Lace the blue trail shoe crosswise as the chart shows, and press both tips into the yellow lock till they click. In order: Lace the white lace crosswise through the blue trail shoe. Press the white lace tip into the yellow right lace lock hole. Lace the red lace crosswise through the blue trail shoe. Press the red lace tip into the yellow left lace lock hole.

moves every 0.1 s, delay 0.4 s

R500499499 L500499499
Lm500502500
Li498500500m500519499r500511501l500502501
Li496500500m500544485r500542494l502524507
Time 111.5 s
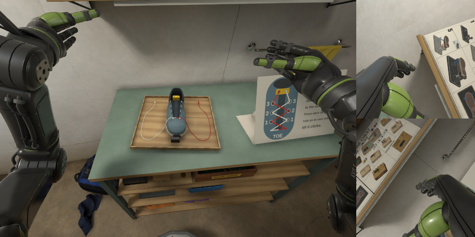C545 R551532335421497561561499579096t515488623i521606624m504606625r487607622l472604602e605601270 L442518356547490588586483452096t515512623i521394624m504394625r487393622l472396602e412589296

Li495500500m501556462r502564467l506554496
Lm502542456r503552448l507562468
Li498500500m502519468r502525456l504539454
Ll502512462
Lm501501494r500500495
Lm500500495r500499495l501499494
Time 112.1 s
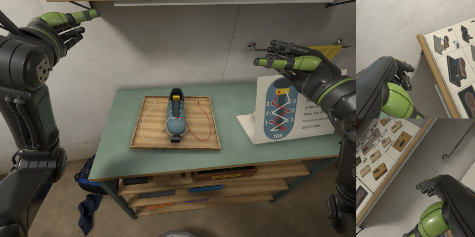C545 R551532335421498561561499579096t515488623i521606624m504606625r487607622l472604602e605601270 L442518356547490588586483452076t515512623i517395624m505447600r488449604l476436606e412589296

Rm500498500 Ll500500498
Ri498500500m500481499r500489501l500498501
Ri496500500m500456485r500458494l502476507
Ri495500500m502444462r502436467l506446496
Rm502458456r503448447l507438468
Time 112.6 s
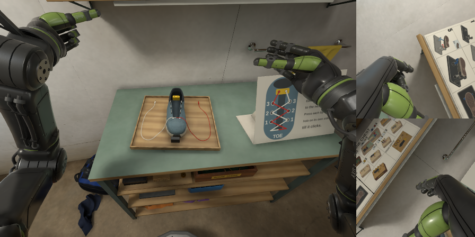C545 R551532335421498561561499579096t515488623i521606624m504606625r487607622l472604602e605601270 L442518356547490588586483452072t515512623i516395624m506457575r490460568l479461560e412589296

Ri498500500m502481468r502475456l504461454
Rl502488462
Rm500499493
Rt500501500i499499500m500500495r500501495l501501494 Lt500499500i500501500
Rt500511501i499489501 L502502498500502502500t500488501i499511501
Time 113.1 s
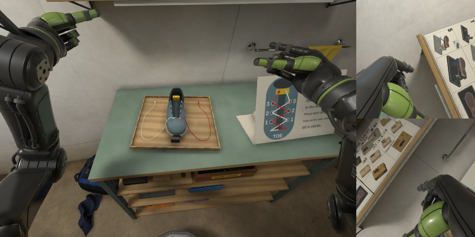C545 R551532335421498561561499579072t515488623i516604624m506545586r490540581l478542588e605601270 L442518356547490588586483452072t515512623i516395624m506457574r490460567l478461560e412589296

R500499500t500514501l500500499 L505508498499504504500
Rt500514499i500485496 L509516497499508507500t500487499i500515495
Rt500511493i500487489 L513521497499511511500t500489494i500514489
Rt500513485i501486483 L515525497498513513500t500487486i501515483
Rt500511485i501489487 L517526497498513513500t501488484i501511487
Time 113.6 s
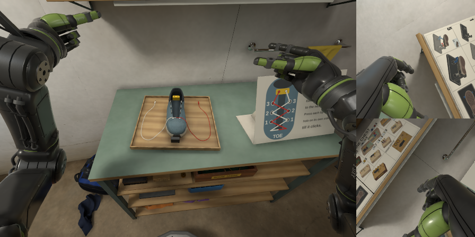C545 R551532335421498561561499579062t515494624i515598625m506544574r490540567l479539560e605601270 L442519356549491587585484450062t515506624i515401625m506457574r490460567l478461560e412589296

Rt501512489i502490493 L517526497498513513500t501489488i501510493e483508480
Rt502513495i502490499 L517526497497514513500t501488494i501510499
Rt502515498i502488500 L517526497497514513500t501490498i502512500
Rt500503498i500498499r500500499 L517526498498513513500t501489499i501505500
Rt500507497i501493496m500500497r500500497l500500498 L517526498498513513500t501493500i501505500
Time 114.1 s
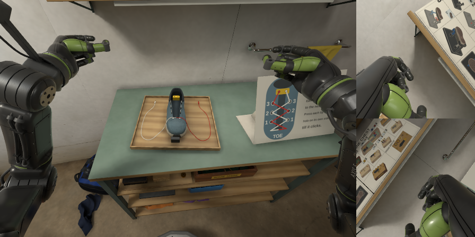C545 R551532336421498561561499579030t516515610i516577608m506544574r490540566l479539560e605601270 L451533354567506574575499433031t516486610i516424608m506457574r490460567l478461560e406596287

Rt500502500i500497500m501500500r500500499l501500500 L518526497498514513500
Rt500501500i500497500 L518526497497514513500t500502500i500501500
Rt501506498i502490497m500500499r500501499l500500499 L517525498498513513500t500499498i501507497m500500499r500500498l501500499
Rt501500500i500498500m499500501r500500501l500500501 L518525498498513513500t500498500i500501500m500500501r500500499l501500500
Rt501508497i501492497m499500499r500500499l500500499 L518526498498513513500t500496498i500505498m500500499r500500499l500500499
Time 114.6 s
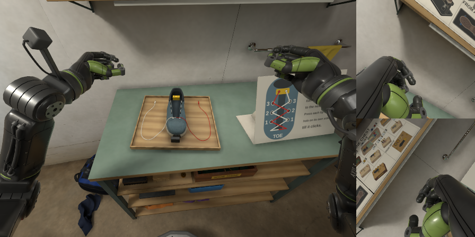C545 R551532336421498561561499579013t517527606i518567607m506544574r490540566l479539559e605601270 L460546353578525557557511418011t517472606i518435608m506457574r490460567l478461560e399598278

Rt500498502i499505503m500500502r500500501l500500501 L518525498498513513500t501490496i501508496m500500497r500500497l500500498
Ri499504502r500500501 L519525497497513513500t500500501i499498501m500499500r500500501l500500501
L519526497497513513500t500502502i499495502m500500502r500500501
L518525498498513513500m500500502
L516521498498511511500m500500501
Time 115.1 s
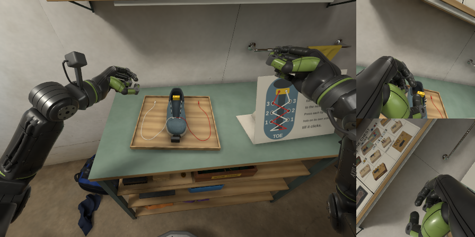C545 R551532336421498561561499579002t518534604i519558605m506543573r490540565l479539559e605601270 L471563351581549533528518406005t518468605i518440606m506457574r490460565l479461559e395596276

L512515498499508508500
L507509498499505505500
hold
hold
hold
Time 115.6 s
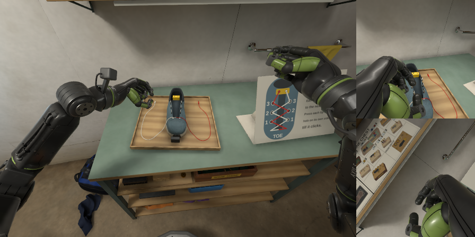C545 R551532336421498561561499579007t518531606i518563608m506543574r490540566l478539559e605601270 L481577350573567514502518402007t518469606i518437607m506456574r490460566l479461560e396593279

hold
hold
hold
L500498498
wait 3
R499498499
R497498498500499501500
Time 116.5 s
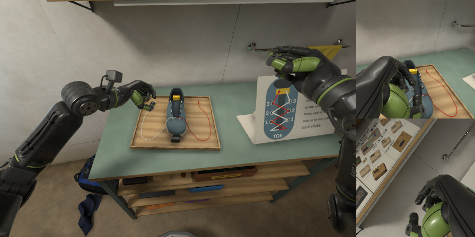C545 R551532336421498561561499579007t518531606i518563608m506543574r490540566l478539559e605601270 L482579349571570511499517401007t518469606i518437607m506456574r490460566l479461560e396593281

R494498497500496502500
R490498496499494504500e501499499
R486497496498492506500e503497500
R482496494497489508500e502497501
R478496492496486510500e502498501
R475495489495484512500e502497502
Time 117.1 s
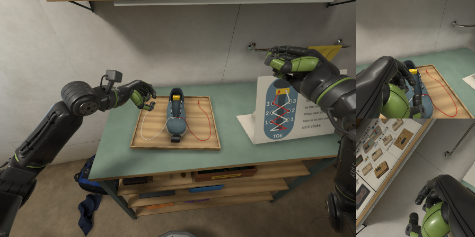C545 R549531335419496558558501581007t518531606i518563608m506543574r490540566l478539559e605601271 L482579349571570511499517401007t518469606i518437607m506456574r490460566l479461560e396593281

R474494487493482515500e502497502
R473493485491480517500e503496502
R473492483489478518500e503496502
R474490481487476520500e503495502
R476488479484475522500e503495502
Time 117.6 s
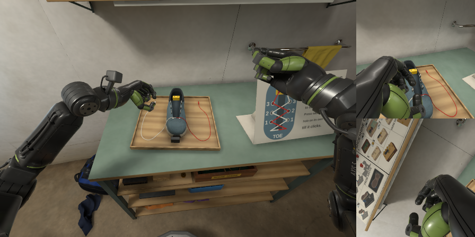C545 R538530330409484538535516592007t518531606i518563608m506543574r490540566l478539559e605600271 L482579349571570511499517401007t518469606i518437607m506456574r490460566l479461560e396593281

R479486479480474524500e503494502
R482484479476474525500e503494503
R486483481473473525500e503493503
R491482484470472526500e504493503
R496480489467473527500e504493503
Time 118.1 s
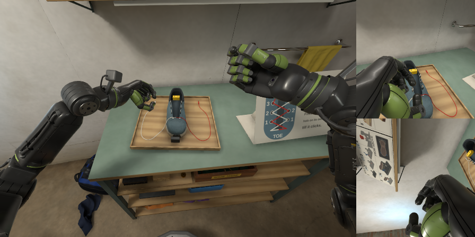C545 R524524320411454506483544588007t518531606i518563608m506543574r490540566l478539559e607597273 L482579349571570511499517401007t518469606i518437607m506456574r490460566l479461560e396593281

R499480495464473527500e503493503
R503481501461473527500e502493503
R505484508458474526500e502494503
R507488515456474526500e502494503
R508492522455475526500e502494503
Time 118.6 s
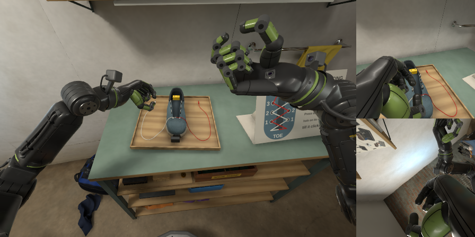C545 R520513312442419506424557532007t518531606i518563608m506543574r490540566l478539559e609593275 L482579349571570511499517401007t518469606i518437607m506456574r490460566l479461560e396593281

R508498528453477526500e502495503
R506504532452478526500e502494503
R505512535451480525500
R504519536451482524500
R503526535451484524500
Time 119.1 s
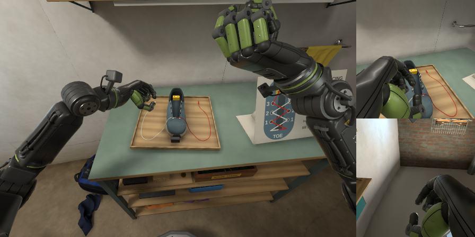C545 R524507322469423555409507459007t518531606i518563608m506543574r490540566l478539559e611589276 L482579349571570511499517401007t518469606i518437607m506456574r490460566l479461560e396593281

R502531533451486524500
R501536530452488523500e504492501
R499540526453491521500e505491501
R498543521455493520500e504492501
R498544516456495519500
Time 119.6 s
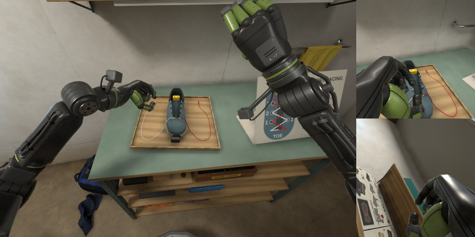C545 R526519343465482592441428464007t518531606i518563608m506543574r490540566l478539559e612586277 L482579349571570511499517401007t518469606i518437607m506456574r490460566l479461560e396593281

R499544511458497517500
R498543506460498515500e503493500
R498541502463500513500e503493500
R499537498466501512500e502494501
R499534495469502510500e502495501
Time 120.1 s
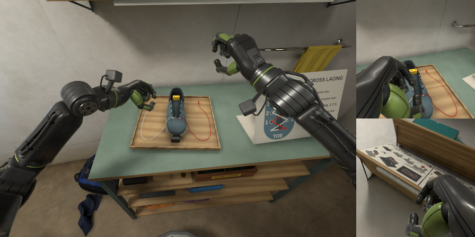C545 R525544356447542574475409534007t518531606i518563608m506543574r490540566l478539559e614582278 L482579349571570511499517401007t518469606i518437607m506456574r490460566l479461560e396593281

R499531493471502508500e502495501
R499527492475502507500e501495501
R500523492478503506500e502496500
R500518492482503504500
R500514493486502503500
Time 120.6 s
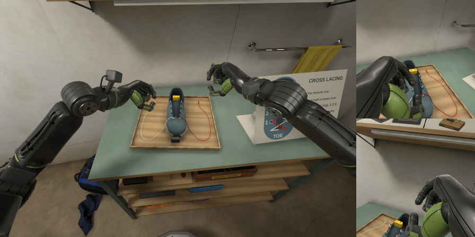C545 R523567355435566538493445584007t518531606i518563608m506543574r490540566l478539559e615580277 L482579349571570511499517401007t518469606i518437607m506456574r490460566l479461560e396593280

R500510494489501502500
R500506495493501501500
R500502497497500501500
R500500498499500500500
R500499499
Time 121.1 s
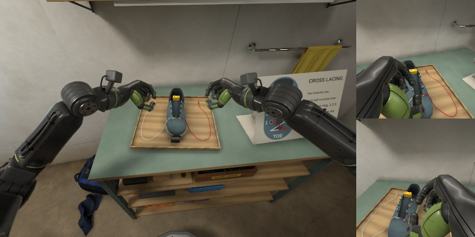C545 R523578350430569516501478598007t518531606i518563608m506543574r490540566l478539559e616578277 L482579349571570511499517401007t518469606i518437607m506456574r490460566l479461560e396593280

R499499499500500500500
hold
B502500500
B511502501
R500499500 B525505501
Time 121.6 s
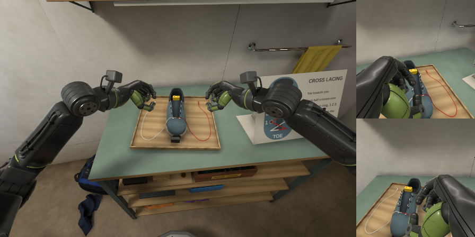C545 R523579349430570513502483598007t518531606i518563608m506543574r490540566l478539559e616578278 L482579349571570511499517401007t518469606i518437607m506456574r490460566l479461560e396593280

B538508502
L498503507 B545510502
B546510502
B541508502
B531506502
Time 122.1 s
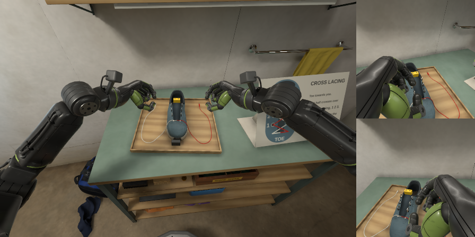C545 R523579350429569514502482598007t518531606i518563608m506543574r490540566l478539559e615579278 L482578350571570512499518402007t518469606i518437607m506456574r490460566l479461560e396593281

B517504501
hold
hold
hold
hold
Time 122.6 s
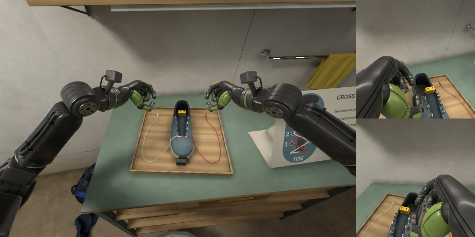C546 R523580348429570513502483599007t518531606i518563608m506543574r490540566l478539559e616578274 L482579348571570511498517401007t518469606i518437607m506456574r490460566l479461560e397593277

hold
hold
hold
hold
hold
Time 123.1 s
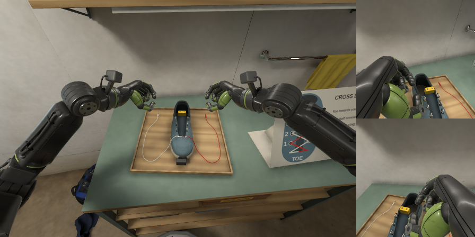C545 R523579350429570513502483598007t518531606i518563608m506543574r490540566l478539559e615578278 L482579350571570511499517401007t518469606i518437607m506456574r490460566l479461560e396593281

hold
L499503502499497501500
L497506505497493502500
L496510508495489502500
L495513510493486503500
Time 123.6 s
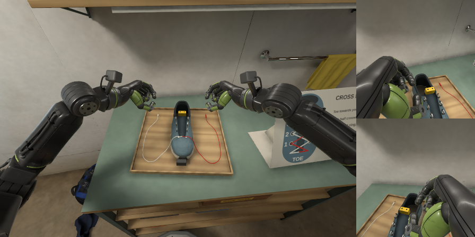C545 R523579349429570513502483598007t518531606i518563608m506543574r490540566l478539559e616578278 L482579349571570511499517401007t518469606i518437607m506456574r490460566l479461560e396593281

L495515511492485504500
L494515512492484504500
L494515513493484504500
L494515512493485505500
L495515513493485505500
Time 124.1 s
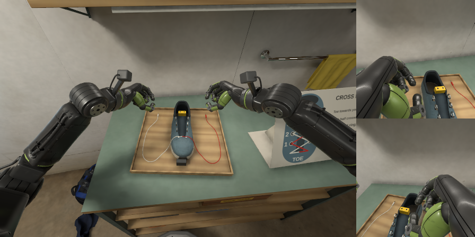C545 R523579349429570513502483598007t518531606i518563608m506543574r490540566l478539559e615578278 L480584354566574517516508402007t518469606i518437607m506456574r490460566l479461560e399594282

L495516513492484504500
L495516514492484504500
L496516515493484504500
L496517516493484504500
L496517517493484504500
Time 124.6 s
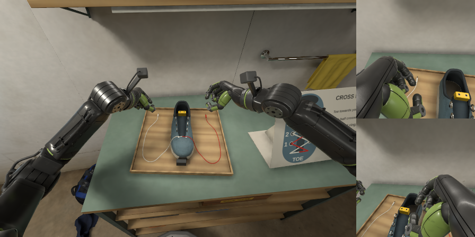C545 R523579349429570513502483598007t518531606i518563608m506543574r490540566l478539559e615578278 L476594362554581523543497410007t518469606i518437607m506456574r490460566l479461560e407595288

L497517518492485505500
L498518519492485505500
L498518519493484504500
L498518520493484504500
L498519521493484504500e529486515
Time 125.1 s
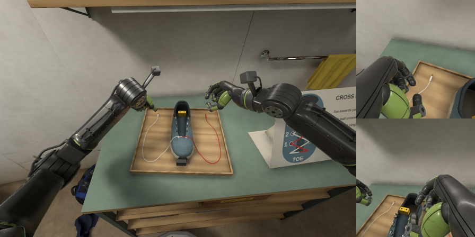C545 R523579349429570513502483598007t518531606i518563608m506543574r490540566l478539559e615578277 L473604371541588525568489428007t518469606i518437607m506456574r490460566l479461560e418594295

L499520521493485504500
L499523521494486504500
L500527520495487504500
L500530515497492502500
L501531510499496501500
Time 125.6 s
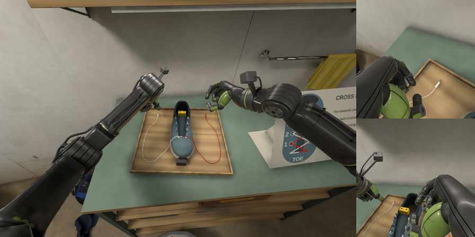C545 R523580349429570513502483598007t518531606i518563608m506543574r490540566l478539559e615578277 L472615382527594521587486452007t518469606i518437607m506456574r490460566l479461560e432590303

L500528507
L500521504500500500500
L500512501
hold
hold
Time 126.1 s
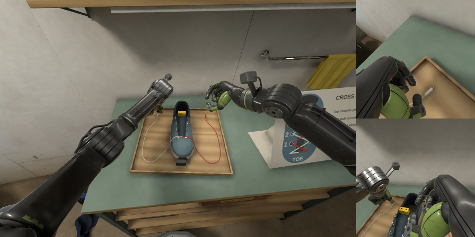C545 R523580349429570513502483598007t518531606i518563608m506543574r490540566l478539559e615578277 L472631391519597517594487468007t518469606i518437607m506456574r490460566l479461560e448584307

hold
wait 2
L500500500
L501501500
L502502501e504494502
L502503500e504493503
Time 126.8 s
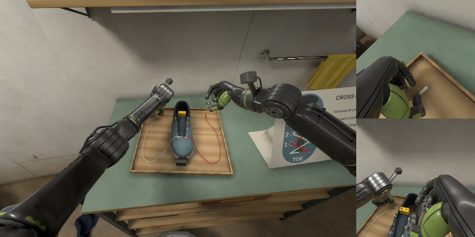C545 R523580349429570513502483598007t518531606i518563608m506543574r490540566l478539559e615578277 L473636392519597517594487468007t518469606i518437607m506456574r490460566l479461560e452584306

L500503500e504495501
L500504499e503497501
L499505498e502498501
L498504499e503497501
L499504499e503497501
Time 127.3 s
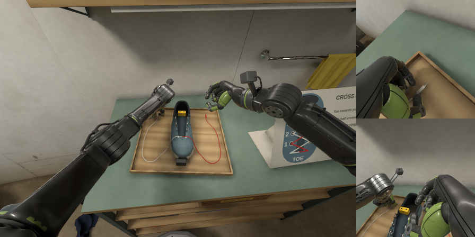C545 R523579349429570513502483598007t518531606i518563608m506543574r490540566l478539559e615578277 L474637393519597517594487468007t518469606i518437607m506456574r490460566l479461560e453582307

L499504499e503498500
L499498498i500500501e502500500
hold
L499499499
hold
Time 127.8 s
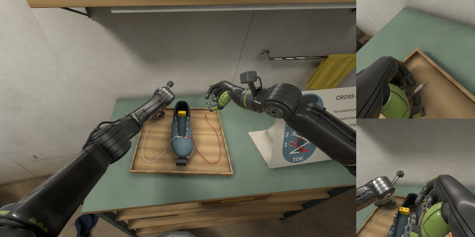C545 R523579349429570513502483598007t518531606i518563608m506543574r490540566l478539559e615578277 L474640393519597517594487468007t518469606i518437607m506456574r490460566l479461560e454581308

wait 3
L499499498
L499500497
hold
Lt500495500i500505500
hold
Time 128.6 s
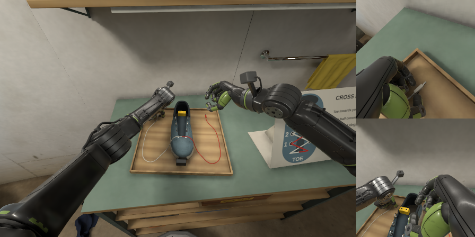C545 R523580349429570513502483598007t518531606i518563608m506543574r490540566l478539559e615578277 L474640393519597517594487468007t518469606i518437608m506456574r490460566l479461560e454581307

L500500498
Li501505500
Lt500499500
Lt500499500i501505500
Lt500504500i500505500
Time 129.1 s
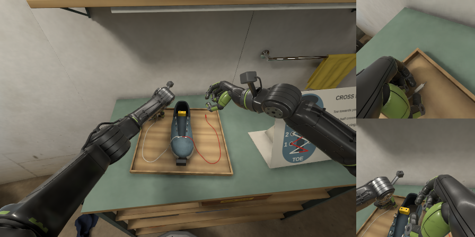C545 R523580349429570513502483598007t518531606i518563608m506543574r490540566l478539559e615578277 L474640393519597517594487468002t518466606i518440608m506456574r490460566l479461560e453582307

Lt500501500i500501500
L499500499t500498498i500501498m500500498r500500498l500500498
Lt500496498i500501498m500500497r500500497l501500497
Lt500496499i500502499m500500497
L499500499m500500497r500500497l501499497
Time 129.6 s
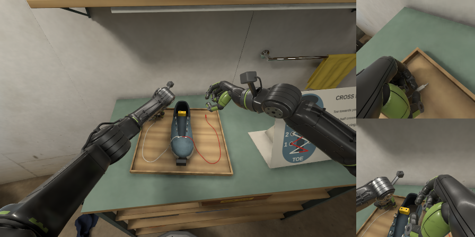C545 R523580349429570513502483598007t518531606i518563608m506543574r490540566l478539559e615578277 L474640392519597517594487468000t518464606i519446608m506456574r490460566l479461560e453582307

Lm500500497r500500497
Lm500500497l500500498
Li501503499m500500497r500500497l500500498
Lm500500497l500500498
hold
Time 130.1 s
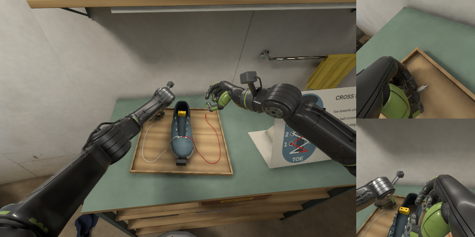C545 R523580349429570513502483598007t518531606i518563608m506543574r490540566l478539559e615578277 L474640393519597517594487468000t517464606i519446607m506456571r490460563l479461557e454582307

Lm500500497r500499498l500499498
hold
L499499499m500499500r500498500l500499500
L499493498m500500503r500499502l501500502
L499484497t501496499m500500504r500500503l501501503
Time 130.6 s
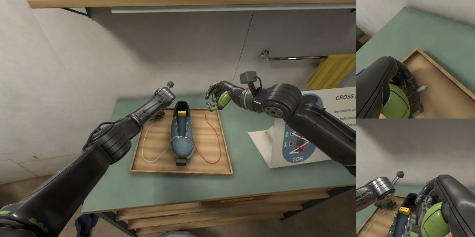C545 R523580349429570513502483598007t518531606i518563608m506543574r490540566l478539559e615578277 L474640393519597517594487468000t517464606i520446607m507456566r490460559l479460554e454582307

L499473493i500504498m500501504r500501503
L499464487501500500500l500501502
L501459478501502502500m500500502r500500502
L503459471502505505500l500500501
L507469465504509509500
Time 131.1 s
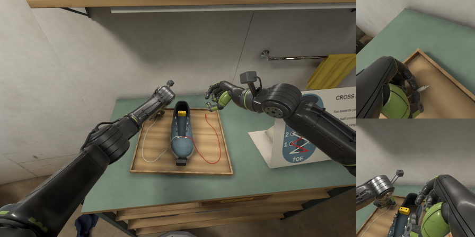C545 R523580349429570513502483599007t518531606i518563608m506543574r490540566l478539559e615578277 L474638392519597517594487468000t517463606i520446608m507456567r490459560l479460554e452582307

L510480462505512512500e480508495
L511488460505513513500e482506495
L510490462505513512500
L510490466505512511500e487494500
L509492470504510510500e485469511
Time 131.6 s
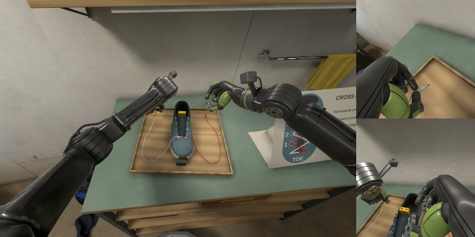C545 R523580349429570513502483598007t518531606i518563608m506543574r490540566l478539559e615578277 L476618380513597520592496461000t518463606i519446608m507456570r490459563l479460556e439585306

L508492470504510510500e487449517
L508491466504511511500t500495498i501506497e495439517
L510490462505512512500e506440514
L511491462505513512500t500494497i501507496m500500499r500500499e518441511
R500502498t500502499i500499499 L513496468504513512500t501493496l500500499e528454508
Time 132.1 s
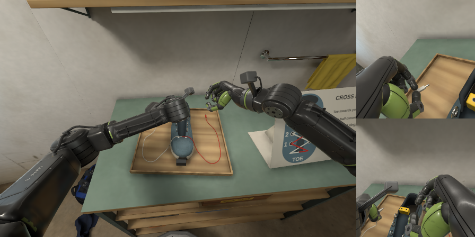C545 R523580349429570513502483598007t518531606i518563608m506543574r490540566l478539559e615579277 L481613363499596528580517443000t518463606i519446608m507456570r490459563l479460556e431581306

R500510497t500507497i501494497m500500498r500500498l501500499 L519503478504512511500t501492496i502508495e534477504
R500519496t500502499i500498499m500500499r500500499l501500500 L526510490504510508500m500500499r500500499e535494503
R500530495500499499500t501507497i501494497m500500498r500500498l500500498 L528517502502508505500t501491495i502509494m500500498r500500498l500499499e533505501
R500529495t500499502i500501502m500500501r500500501l500500501 L524516510501507503500t501490495i500510494m500500497r500500497l501499498
R499525495500499500500t500501500i500498500m500501500r500501500l501500500 L516511513500507501500t501489494m500500497l501499498
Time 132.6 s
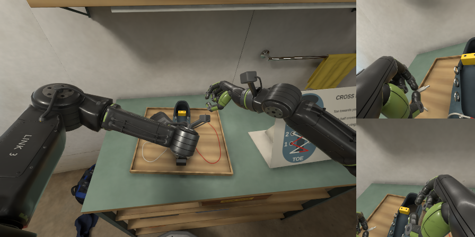C545 R523580349429570513502483599007t518531606i518563608m506543574r490540566l478539559e615579277 L486609344486590540557541429000t517463607i519447608m507456570r490459562l479460556e436552313

R499513496t499497502i499502502m500500502r500500501l500500501 L509504513499508499500i501511493m500500497r500499498l500499498
R499506498m500500501r500500501 L504501511498507498500t501488493m500499498
L501499508498506499500i500512492r499499499
Ri500501501 L501499504i502511492r499499499l500500499
Lt502489494i502510493m500500499r499499498
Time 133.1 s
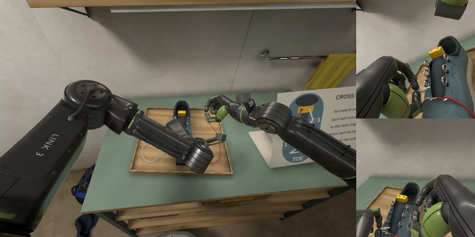C545 R523593347429570512500483598000t518536605i519559607m506543573r490540565l479539559e616584272 L499616345484587546542548423000t518463607i521447608m507456566r490459559l479459554e449552314

Ll500500499
hold
Lm500500499
hold
R498498498 L498499499
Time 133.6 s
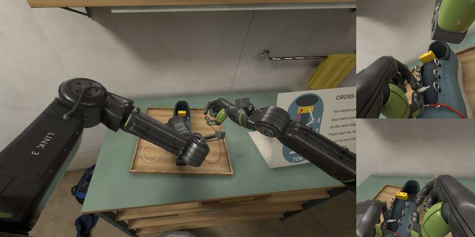C545 R524595347429570512500483598003t517534606i518560608m506543574r490540566l478539559e617584271 L501617349489589545535546419000t517463607i519447609m507455564r490458557l478459552e447551314

hold
R498498499 L498499499
hold
hold
R498503500503500502500 L499500500500501499500
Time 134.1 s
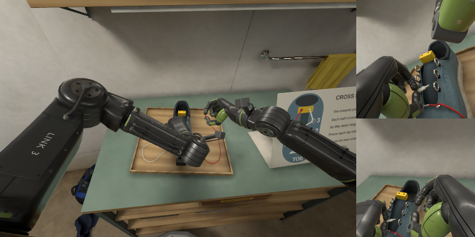C545 R524595347429570512500483598003t517534606i518560608m506543574r490540566l478539559e616584271 L501617349489589545535546419000t517463607i519447608m507455563r489457556l478459552e447551314

R497508501506500505500 L500500500500502499500
R495513502509500507500 L500501499499503500500
R494517503512500510500 L500501499498504500500
R493520503514499511500 L500501499497505500500
R493520503514500511500 L500501499497506500500e494493500
R493520503514500511500 L500501500498506500500
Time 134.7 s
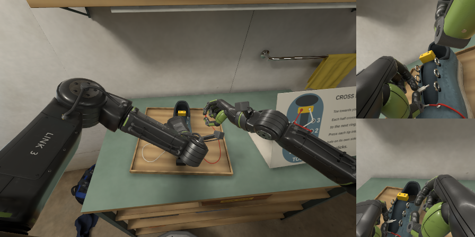C545 R523596347427567515501479598003t517534606i518560608m506543574r490540566l478539559e616587270 L501617349490589545535546418000t517463607i519447608m507455563r489457556l478459552e446551314

R492521503513500511500 L500501500498505500500
R490523503511500509500 L500500500
R487523503508500506500 L500500500499502500500
R486521502505500504500 L501500500
R487517501 L501499500
